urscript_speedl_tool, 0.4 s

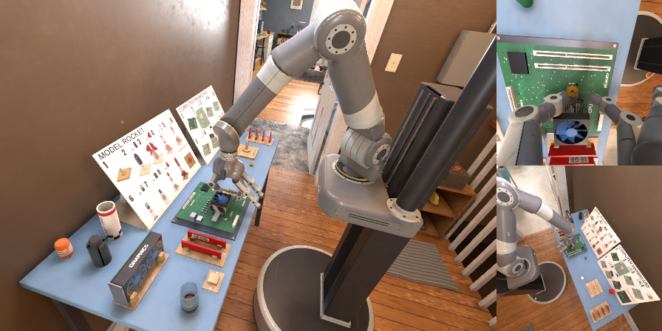R -13 609 696, 5 100 0, 97 -5 -25, 35, tips 0 -30 176, 30 124 157, 0 29 178, -30 125 157. Base. Camera 672, 6 55 83, 99 -11 0

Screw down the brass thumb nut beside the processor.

speedl(in_tool([0.058, 0.015, -0.001, 0.00, 0.00, 0.00]), a=5)
rq_move(213)
set_thumb([0.000, 0.000, 0.000])
set_index([0.000, 0.000, 0.000])
set_middle([0.000, 0.000, 0.000])
set_ring([0.000, 0.000, 0.000])
set_base([0.000, 0.000, 0.000])
